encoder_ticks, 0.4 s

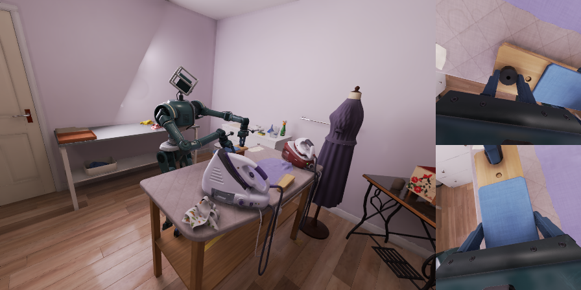R joints 53 16 -61 95 -121 70 -6, 484 72 991, 20 57 -80, 94 -35 -2, 100. L joints 77 39 -75 82 79 -94 -154, 539 224 1014, 1 -1 -100, -27 -96 0, 36. Torso joints 479. Base. Camera 1001 -1265 1536, -40 85 -34, 89 45 8
2653,2233,1359,3123,673,2844,1983,100,2919,2488,1196,2977,2942,976,292,36,479,0,0,2048

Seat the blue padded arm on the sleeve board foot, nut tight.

2652,2235,1360,3127,674,2842,1984,90,2919,2488,1196,2977,2942,976,295,51,479,0,0,2048
